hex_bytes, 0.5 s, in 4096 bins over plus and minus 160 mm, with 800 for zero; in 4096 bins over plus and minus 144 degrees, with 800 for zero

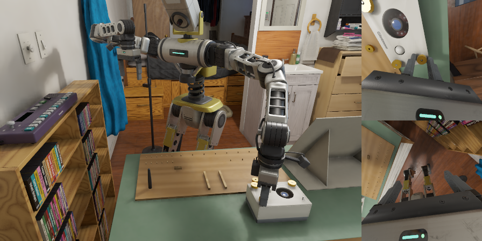R -235 242 1084, 0 100 0, -78 0 63, 110. L 243 485 542, 0 100 0, -38 0 -93, 30. Base. Camera 569, 0 40 92, 100 0 0

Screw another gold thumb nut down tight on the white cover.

8008008008008008000007F28028027FB8014DABA9800800800
